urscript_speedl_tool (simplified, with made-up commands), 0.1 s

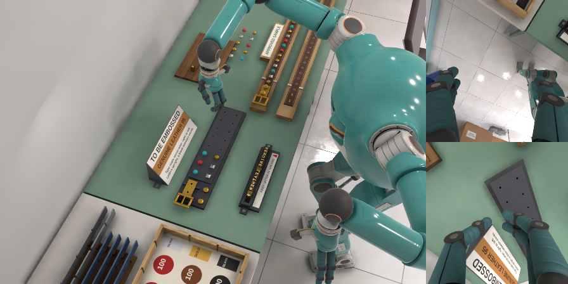R -5 1299 1133, 4 100 -3, 70 -5 -71, 17, tips 0 -18 145, 12 17 147, -12 16 146. L 258 1160 523, 0 100 0, -9 0 100, 126, tips 0 75 145, 12 -74 147, -12 -74 147. Base. Camera 1394, 0 80 60, 100 0 0

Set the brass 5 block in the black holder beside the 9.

right: speedl(in_tool([0.122, -0.258, 0.006, 0.00, 0.00, 0.00]), a=5)
right: rq_move(221)
right: set_thumb([0.000, 0.000, 0.000])
right: set_index([0.000, 0.000, 0.000])
right: set_middle([0.000, 0.000, 0.000])
left: speedl(in_tool([0.000, 0.000, 0.000, 0.00, 0.00, 0.00]), a=5)
left: rq_move(0)
left: set_thumb([0.000, 0.000, 0.000])
left: set_index([0.000, 0.000, 0.000])
left: set_middle([0.000, 0.000, 0.000])
set_base([0.000, 0.000, 0.00])
